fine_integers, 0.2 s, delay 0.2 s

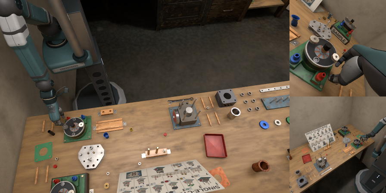R 133 464 86, 0 2 -100, 19 98 2, 17, tips 15 23 125, 15 66 125, 7 43 74. Base. Camera -208 961 1014, -14 -47 -87, -95 30 -1
13338,46412,8593,-3003,-31264,-302,1707,1482,2283,12464,1518,6647,12463,660,4333,7425,0,0,0

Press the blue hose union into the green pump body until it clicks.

13048,44747,14008,-3008,-31317,-877,3220,1482,1393,12464,1471,7898,12558,654,4349,7398,-2,0,0
